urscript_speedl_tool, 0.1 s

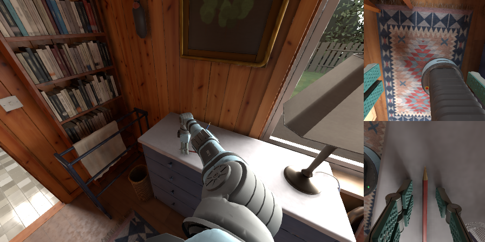R 23 642 593, 0 100 0, 23 0 97, 36. L -566 499 -2, 0 100 0, 51 0 86, 120. Camera 664, 0 58 81, 100 0 0

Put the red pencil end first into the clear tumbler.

speedl(in_tool([0.003, 0.006, -0.001, 0.00, 0.00, 0.00]), a=5) # right
rq_move(255) # right
speedl(in_tool([0.000, 0.000, 0.000, 0.00, 0.00, 0.00]), a=5) # left
rq_move(0) # left
